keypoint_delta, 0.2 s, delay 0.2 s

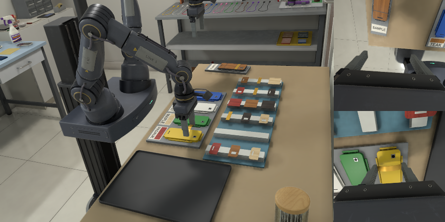R -10 662 1005, 1 100 -1, -38 0 -93, 61. L 90 484 1591, 0 100 0, -38 0 -92, 110. Base. Camera 712, -7 50 86, 99 14 0

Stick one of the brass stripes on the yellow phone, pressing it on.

R497507501497499496501499504 L500500500 B500500500
